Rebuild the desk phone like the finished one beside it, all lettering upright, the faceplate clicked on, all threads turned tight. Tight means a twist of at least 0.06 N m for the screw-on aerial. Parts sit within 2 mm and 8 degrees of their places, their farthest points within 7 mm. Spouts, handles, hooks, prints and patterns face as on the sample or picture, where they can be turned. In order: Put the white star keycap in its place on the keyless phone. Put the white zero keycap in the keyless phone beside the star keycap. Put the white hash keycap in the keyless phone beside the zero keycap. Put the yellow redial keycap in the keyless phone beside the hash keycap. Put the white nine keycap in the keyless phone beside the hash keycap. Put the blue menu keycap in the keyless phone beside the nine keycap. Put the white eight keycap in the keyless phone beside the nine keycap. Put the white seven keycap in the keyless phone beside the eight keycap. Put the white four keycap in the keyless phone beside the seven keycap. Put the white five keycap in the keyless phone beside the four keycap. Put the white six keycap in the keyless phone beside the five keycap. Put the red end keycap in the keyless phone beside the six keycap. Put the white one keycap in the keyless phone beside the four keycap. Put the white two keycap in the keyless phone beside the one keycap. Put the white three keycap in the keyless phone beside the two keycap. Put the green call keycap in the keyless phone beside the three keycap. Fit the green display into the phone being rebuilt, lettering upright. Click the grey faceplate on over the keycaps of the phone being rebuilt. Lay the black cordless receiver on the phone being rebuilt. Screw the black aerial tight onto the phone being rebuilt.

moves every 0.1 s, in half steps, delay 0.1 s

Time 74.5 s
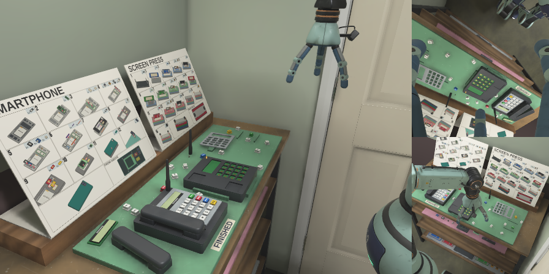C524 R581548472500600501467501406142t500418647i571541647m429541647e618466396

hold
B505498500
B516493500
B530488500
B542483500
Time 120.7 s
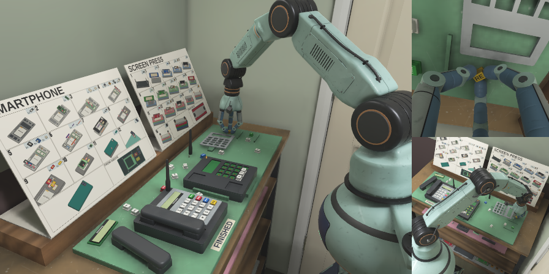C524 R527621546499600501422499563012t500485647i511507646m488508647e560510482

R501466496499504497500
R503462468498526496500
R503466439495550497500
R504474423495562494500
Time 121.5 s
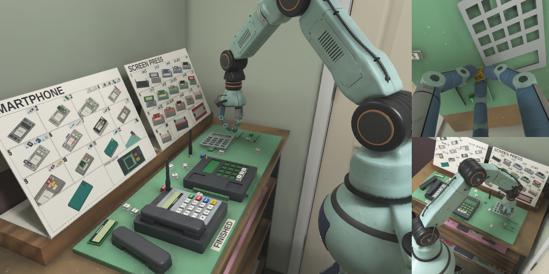C524 R529610524505600495476506597012t500485647i511507646m488508647e562496470

R505488419496568488500i500498500
R505490419497568486500
R505492419497568486500
R505494419497566486500
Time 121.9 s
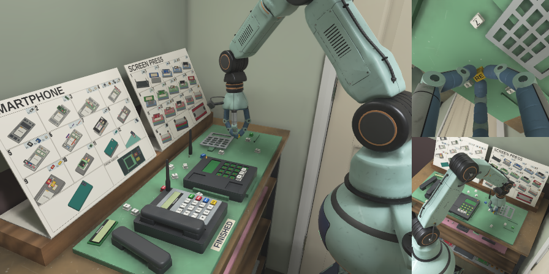C524 R530607505509599489528508596012t500485647i512507647m488508647e562489461

R506496420498566484500
R505498419501568484500
R505500419501568484500
R505502419501568481500i498499499
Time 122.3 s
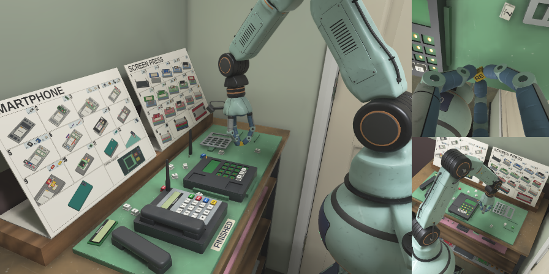C524 R531607487513598484572502569012t500485647i512506647m488508647e563484453

R504502420501566481500
R505504419504566481500
R505506426504560481500
R503518449502542487500
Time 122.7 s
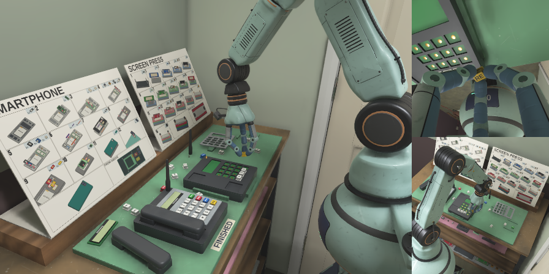C524 R532608469517596479596489526012t500485647i512507647m488508647e563481446

R501526477500520493500
R500520493499508497500
Rm502497498
R500500500
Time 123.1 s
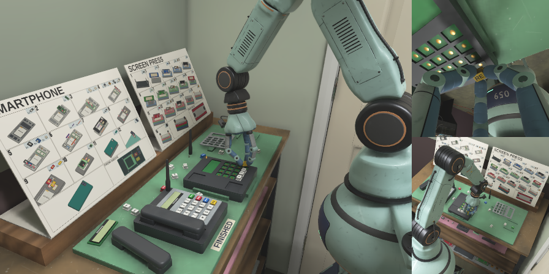C524 R533612464519595476598484512012t500485647i512507647m488508647e560482445

hold
hold
R502504501501506503500
R504510501502510504500
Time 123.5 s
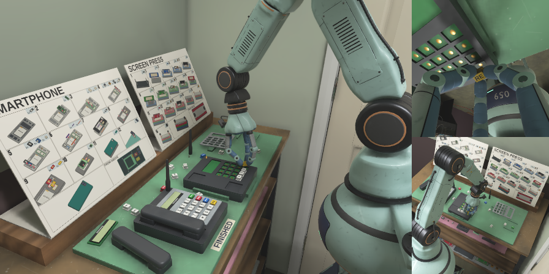C524 R533612464518595476598484511012t500485647i512507647m488507646e560482445

R504510501502508504500
R502510501
R499506504
R498502506
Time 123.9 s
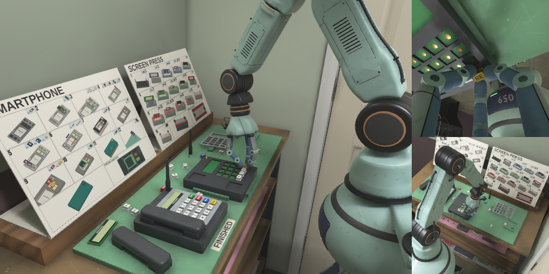C524 R533614464515596476599486506012t500485647i511507646m488507646e561482446

R497502505
hold
hold
hold
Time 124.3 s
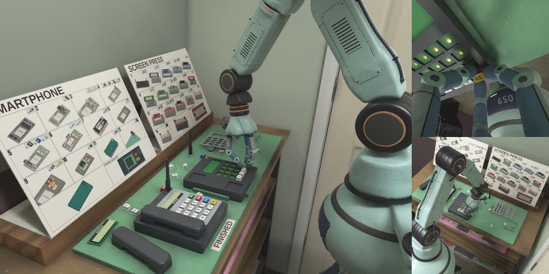C524 R533614465515596477599486507012t500485647i511507646m487507646e560483447

Rt500501500i500499500m501499500
Rt500499500i501500500m501500500
Rt500498500i502501500m498501500
Rt500496500i504502500m496502500
Rt500496500
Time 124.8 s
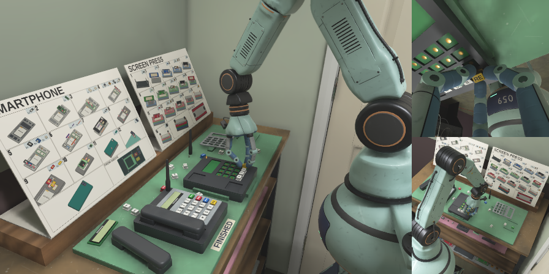C524 R533614465515596477599486506013t500484647i511507646m486508647e560483447

Ri504502501m498501500
Rt500498500i504502501
Rt500498500i504502501
Ri504502501
